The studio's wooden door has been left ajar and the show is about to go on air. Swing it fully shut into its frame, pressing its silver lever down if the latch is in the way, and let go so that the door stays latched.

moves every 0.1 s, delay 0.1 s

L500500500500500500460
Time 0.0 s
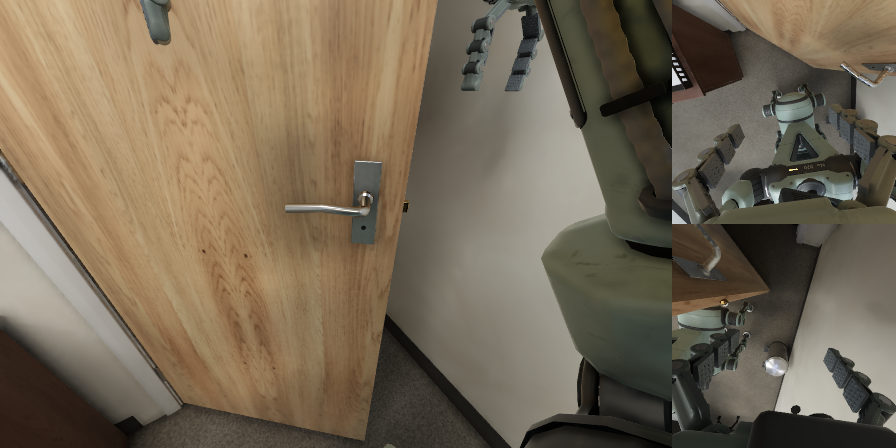C530 R564499356500600500586500552116e511459292 L452492296500600500586500552116e417455222

L495500507503501500460
L487499519507501499460
L479498530512502498500e488506501
L472498539516503498500e485508500
L469497543518503498460e482510501
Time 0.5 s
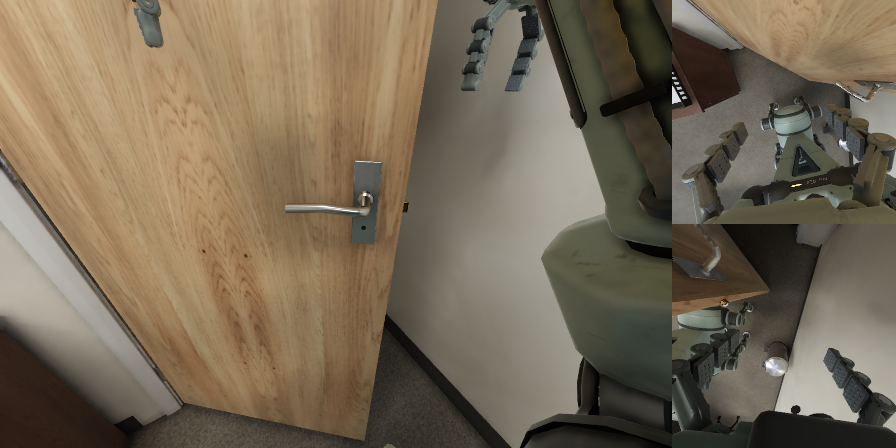C530 R564499356500600500586500552116e511459292 L445491306502599513587492549102e413457223

L469497544518504498460e482511501
L474497543519504498460e483511501
L482497542519503499460e485511501
L490497538517502499460e489508503
L498499532513501499462e494505504
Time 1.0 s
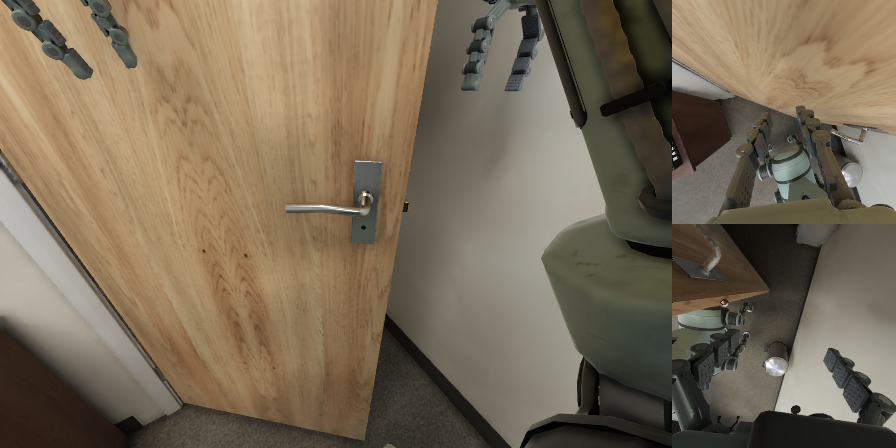C530 R563499356500600500586500552116e511459292 L431489329507589545589474537030e405463225

L502500524510501499500e498504505
L503500518507501500500e500503505
L503500515505499500500
L503500513504498499500
L503501513504497499500
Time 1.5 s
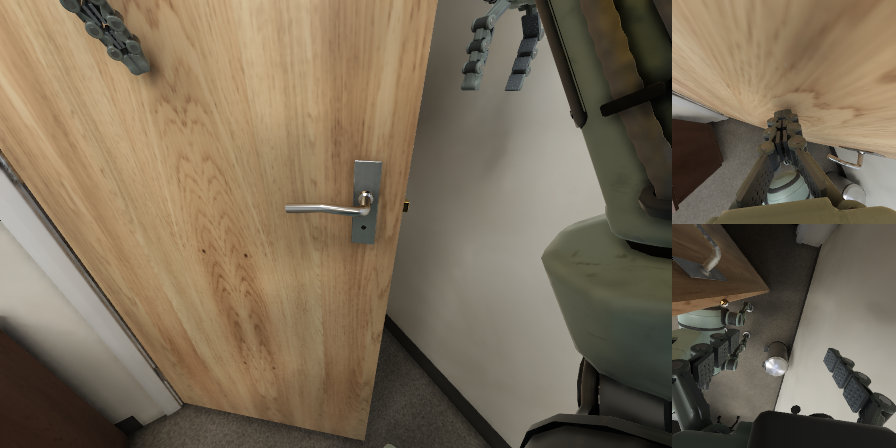C530 R564499356500600500586500552116e511459292 L432489341508582557589468533000e404465228

R500500501500500500460 L503501517505496499500
R498503503501502501460 L503500521505495499500
R494505505504506503460 L503500522505494500500
R489507506506509505500 L502500522506494500500
R485509508508511507460 L502501522506494499500
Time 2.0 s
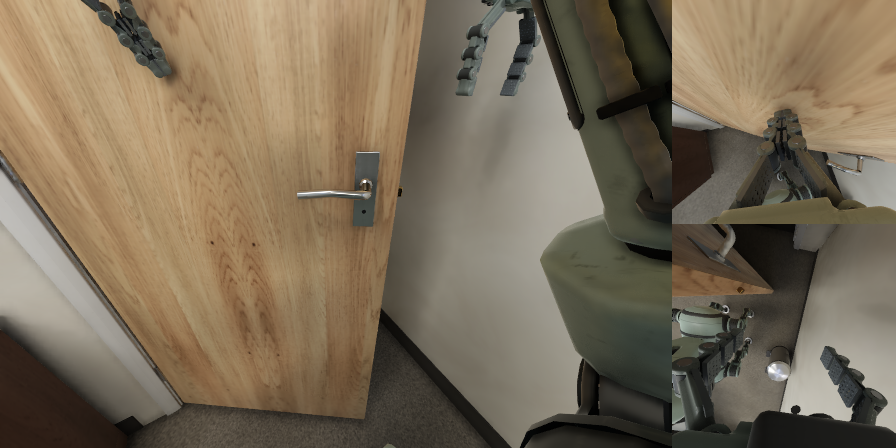C530 R562500357497600504589500546103e510460291 L433489350503577564585464538000e406464231

R483510509509513508463 L502502523506494499500
R484510510508513509500 L501501523507493500500e513496509
R484510510508513509500 L500501524506493500500e515495509
R484510509508513510500 L500500523506494501500e514497511
R483510509507512511500 L499501523506494501500
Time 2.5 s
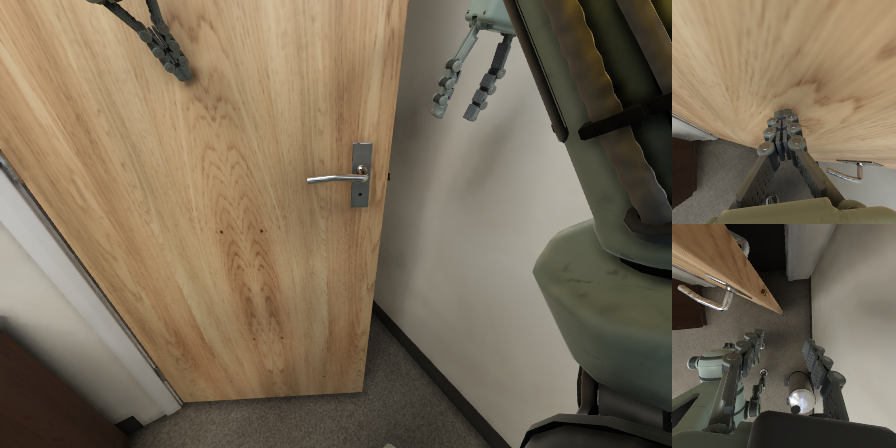C530 R553506362484596522596510524060e504461288 L434490363495569573580459544000e413463237

R483510510507512511500 L498501523506493501500
R483510510507512511500e492501491 L499501523507493501500
R482510509507511512500 L498501523507494501500
R483510509506510513500 L498501521506494501500
R483510509506510513500 L496501519505494501500
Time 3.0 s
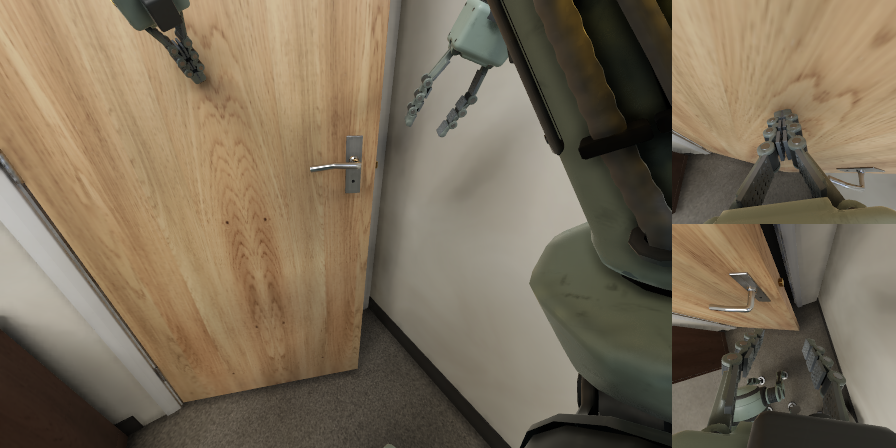C530 R543511367471587540595530505060e500462284 L433491375485559579575455548000e420463244

R482511510506510513500 L497500517504495501500
R481511509505510514500 L497500515504496501500
R482511509504509515500 L497500512504497501500
R482510509505508515500 L497500510503497501500
R481510509505508515500e498500496 L499500506502498500500
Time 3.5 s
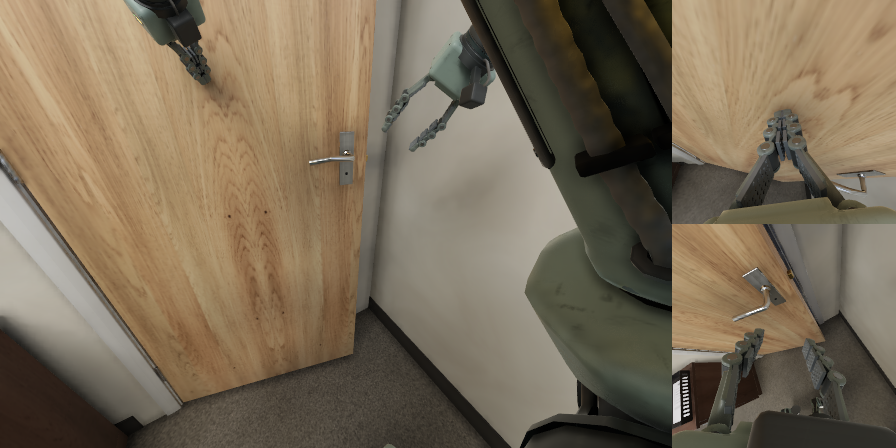C530 R533518372458572555583555492060e496464282 L431491384477553582572453551000e426465251

R481510509504507515500 L500500502501499500500
R481510509504506516500
R481511510503506517500 L500500500
R481511510503505517500
R481511509503504516500
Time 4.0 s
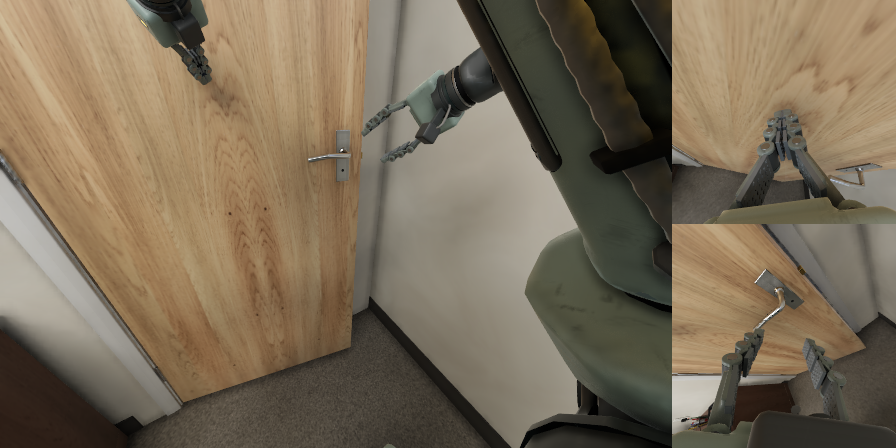C530 R522523378446553566561578487060e496464282 L431491385476552582571452551000e428466252

R481511508503504517500
R480511509503503518500e508500512
R480511510502502517500
R480511509502501517500
R479512509502500518500
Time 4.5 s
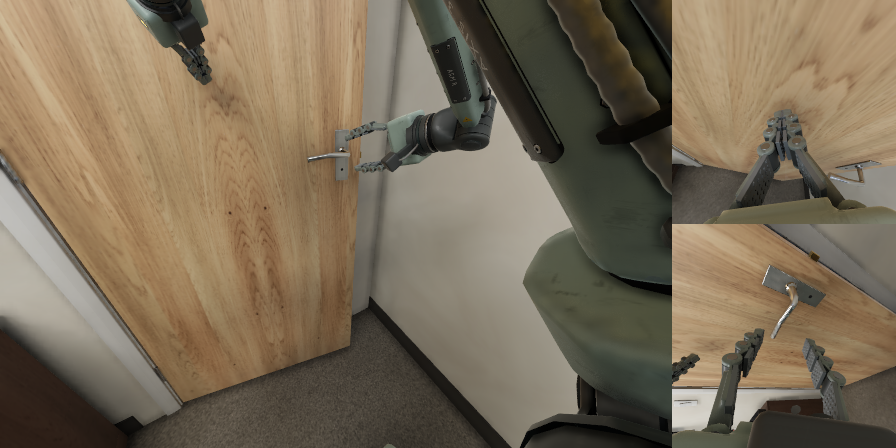C530 R511530383436529571531594489060e498465288 L431491385476552582571452551000e428466252

R479512509502499518500
R482510508501498515500
R487507506501498511500
R492504503501499507500
hold
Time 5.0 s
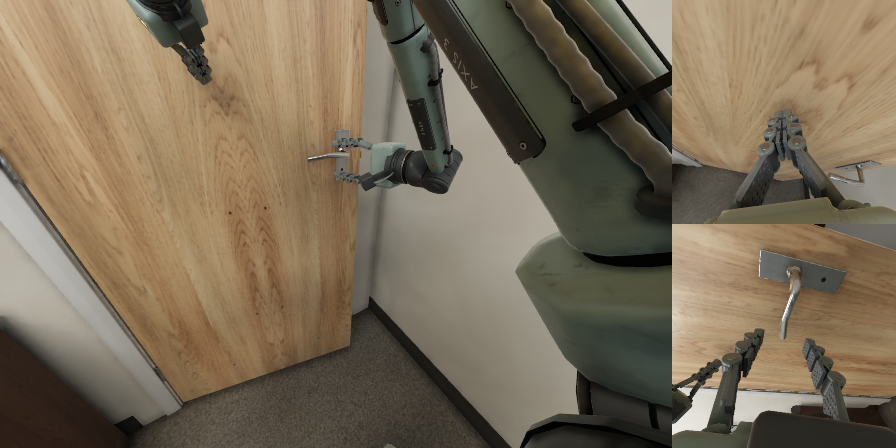C530 R501535387430509571504600492060e503469300 L431491385476552582571452551000e428466252

hold
R499501502
R490503511500502500500e497502500
R481504521500504499500e491505499
R475505527499504499500e487508499
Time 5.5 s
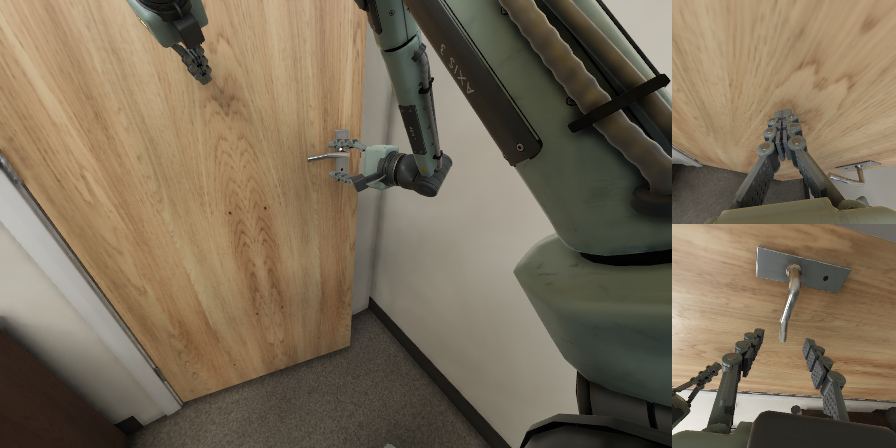C530 R498536391431507572502600492060e503470301 L431491385476552582571452551000e428466252

R474504528499503499460e488510501
R480503522500502500460
R487502515500501500460
R494501507
hold
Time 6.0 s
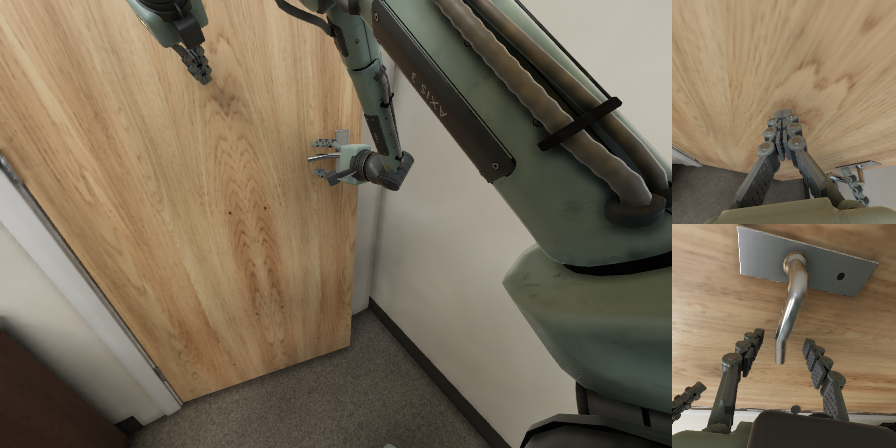C530 R487538402434509574503600491059e498474302 L431491385476552582571452551000e428466252

R500500500500500500460
R500500500500500500469
hold
hold
hold
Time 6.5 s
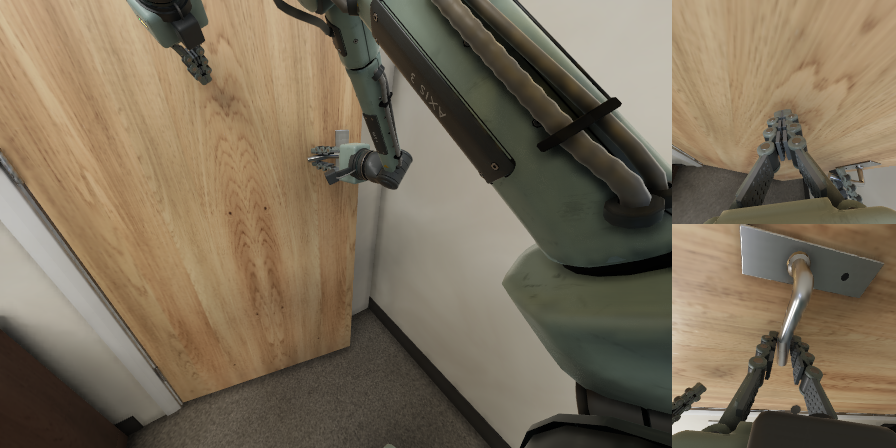C530 R487537403434508574503600492018e498474302 L431491385476552582571452551000e428466252

hold
hold
R499507504501500497495
R498510509503500492500
R497514513503500488500
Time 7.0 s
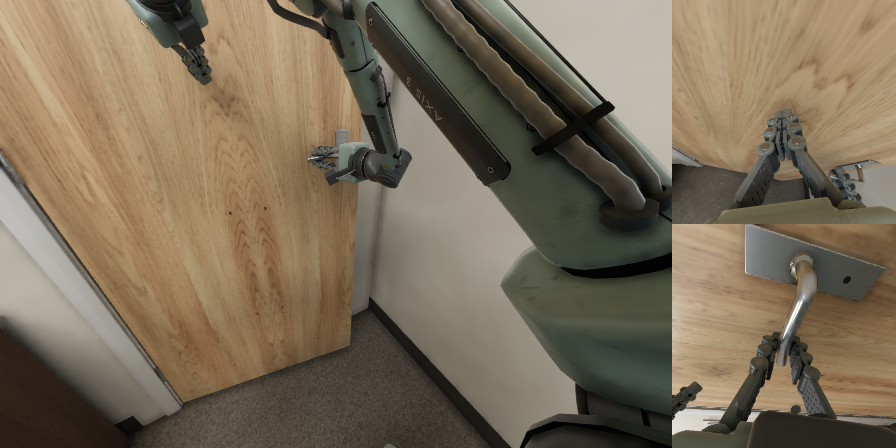C530 R487537404434509574508600494016e497475302 L431491385476552582571452551000e428466252

R498518514504500486500
R499520513505500484500e490514505
R501521511505500484500
R502520511506500484500
R503521512506500484500
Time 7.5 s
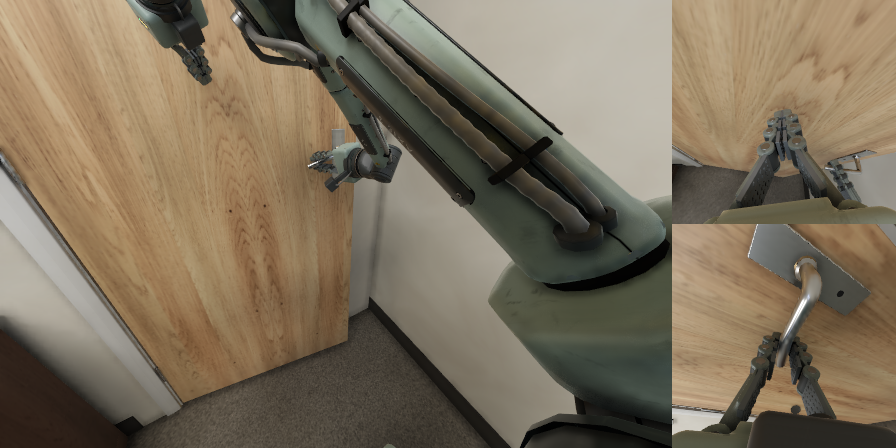C530 R486542410437518575534594506015e491481304 L431491385476552582571452551000e428466252

R504520514506501484500
R505520515506501484500
R505519516506500484500e493517506
R505519518506500485500e496516508
R501517525504499489500e502517515
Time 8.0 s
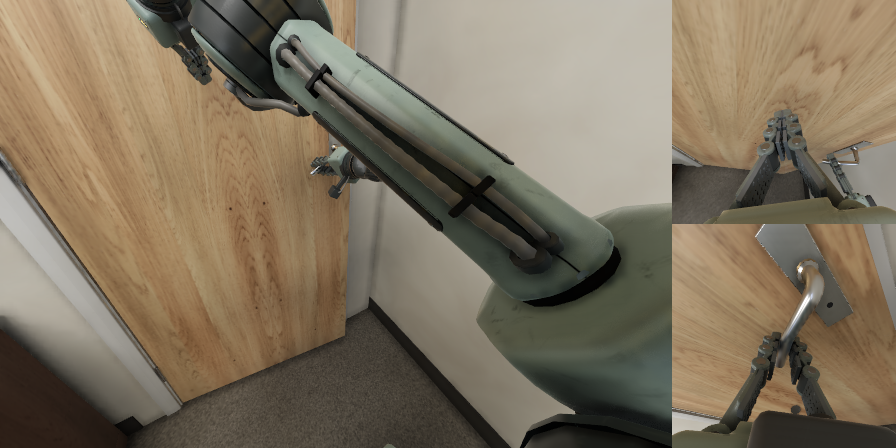C530 R486547418442524577558579520015e486490306 L431491385476552582571452551000e428466252

R497514532502497493500e509517522
R494513534500496496500e513516524
R494512531499496497500e514514522
R496512525498497498500
R497512521498498498500
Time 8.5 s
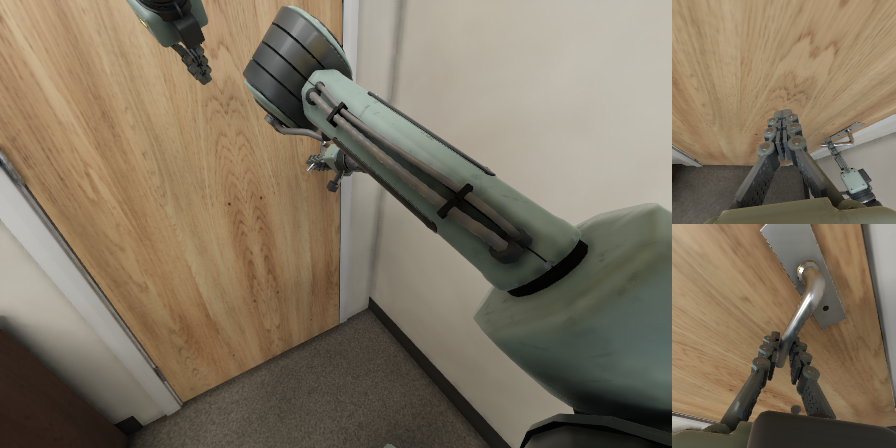C530 R480548433437525573562573528015e490497316 L431490385476552582571452551000e428466252

R498512518499498498500
R499511516499499499500
R501511514499500499500
hold
hold
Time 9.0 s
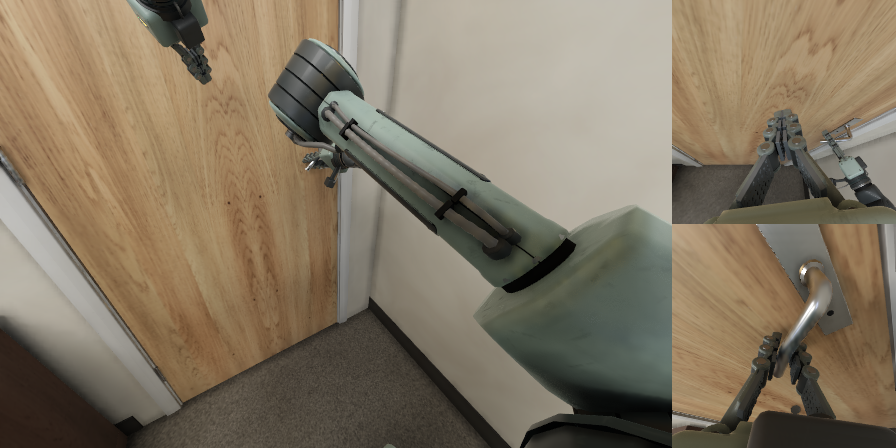C530 R476549439434526570561573530014e494501321 L431490385476552582571452551000e428466252

hold
R504506504496501505500
R501502502493501510500
R500500501491501513500e503502504
R499499501490501514500
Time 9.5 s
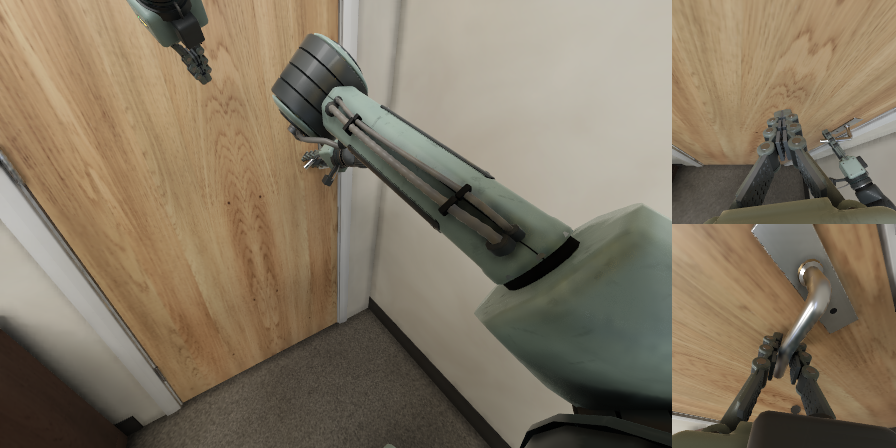C530 R475547439432524569553581525014e495501321 L431490385476552582571452551000e428466252

R499498501490500514500e504503504
R499497501490500515500e502506504
R500497502489501515500e500507504
R500496502489500515500e501507504
R500495502490500515500
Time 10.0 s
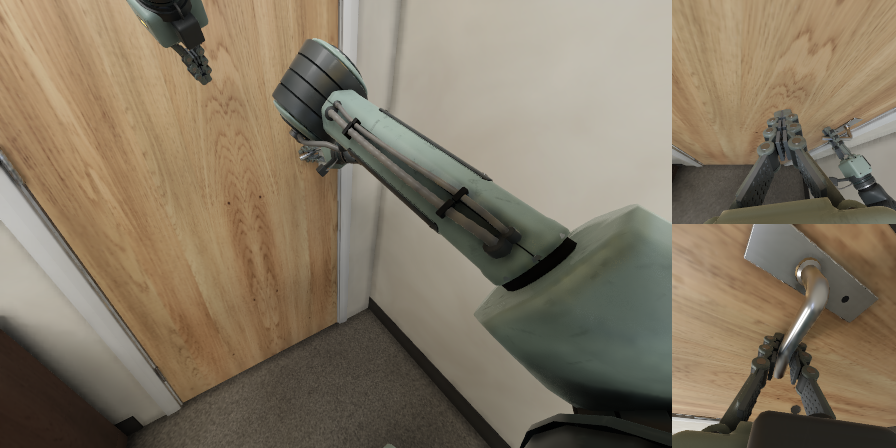C530 R473541437426517565529595508014e495501322 L431491385476552582571452551000e428466252

R500496503490500515500e505502504
R500497503491500513500e503504504
R501500503494500509500
R502502501497501505500
R503502498
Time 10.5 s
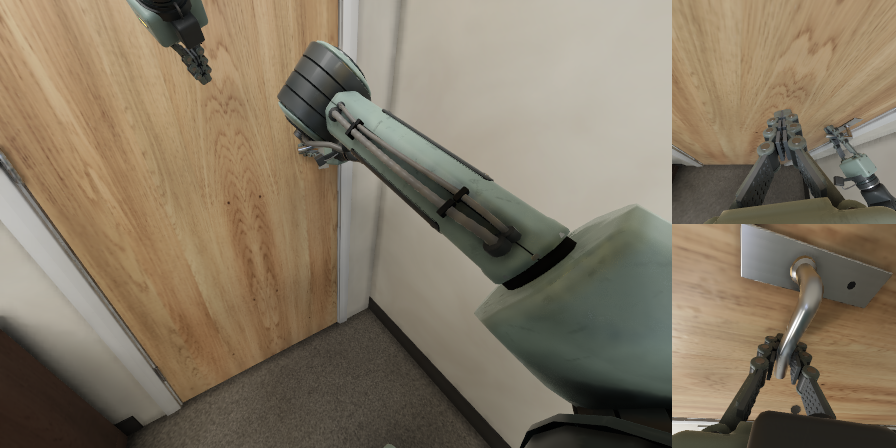C530 R473537437423510563508600495014e496502322 L431491385476552582571452551000e428466252

R505502496499501502500
R505502495499501502500
R505502495499501501500
hold
hold
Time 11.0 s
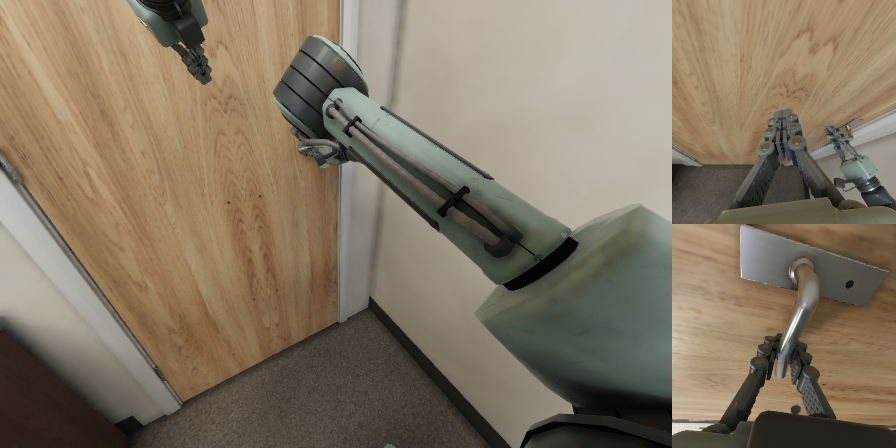C530 R473537436424510564507600494015e495501321 L431491385476552582571452552000e428466252

R504502496499501501507
hold
R503502496500500501514 L501499499500500500540
L501497496500500500540
R503501498500501501538 L502495492500500500540
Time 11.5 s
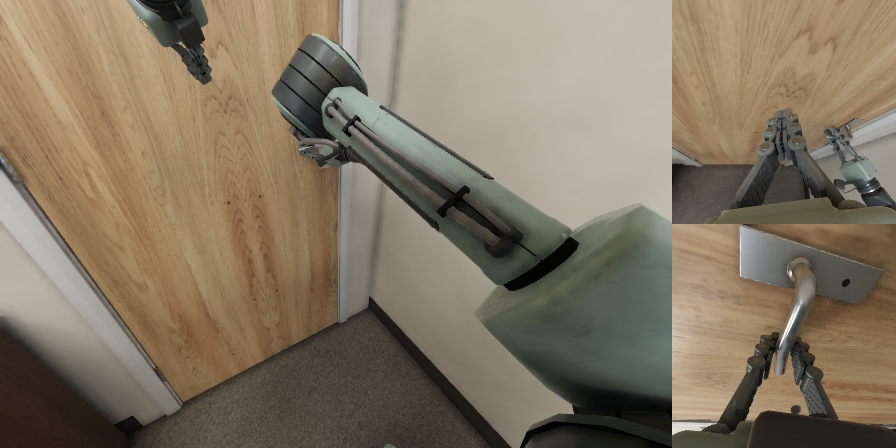C530 R474537435424510564507600494027e495500321 L431491385476552582571452552000e428466252

R509499493 L503492486500500500540
R518497484 L506488481500500500540
R526496477 L508485477500500500540e495489482
R531496473 L507485476e489492482
R534496471 L506486478e491494483
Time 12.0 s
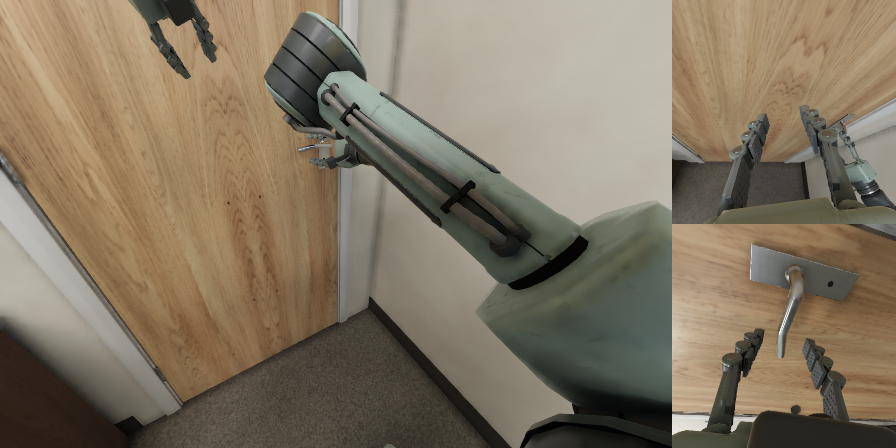C530 R483537427425509565506600494060e494497318 L434485375476552582571452551055e426461244

R534496472 L505488480
R529497476 L505490485
R521497481 L503494490
R511500490
L500500499
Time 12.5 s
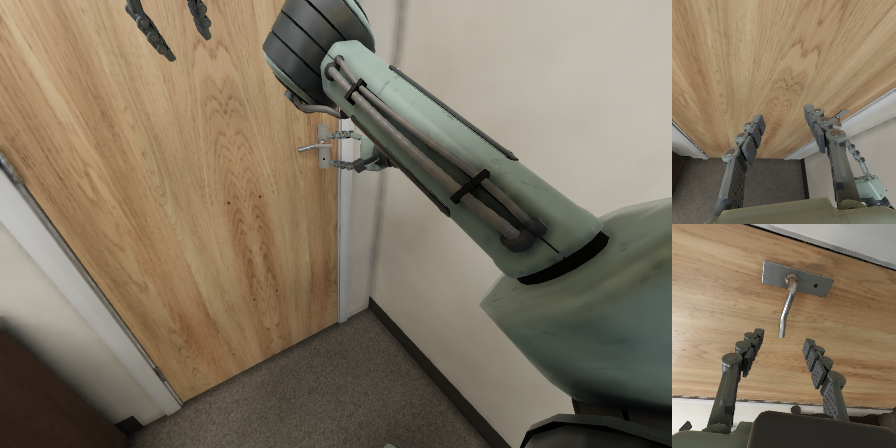C530 R498535414425509565506600494060e495491316 L436479367476552582571452551060e424458237

R501500501
hold
hold
hold
hold
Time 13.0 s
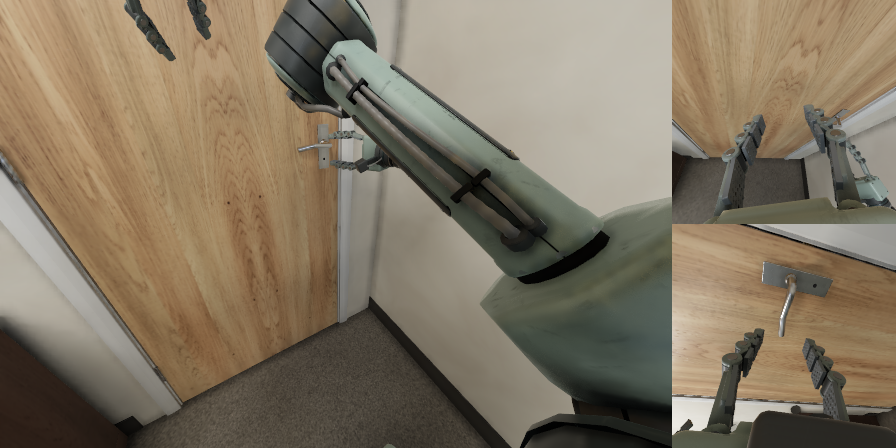C530 R499535414424509565506600493060e496491316 L436479366476552582571452552060e424457236

hold
hold
hold
hold
hold
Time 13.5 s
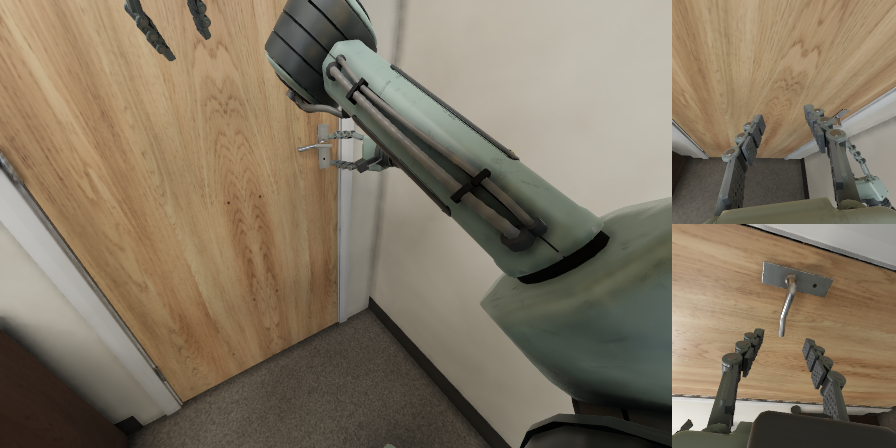C530 R499535414425509565506600493060e496491316 L436479366476552582571452552060e424457236

done
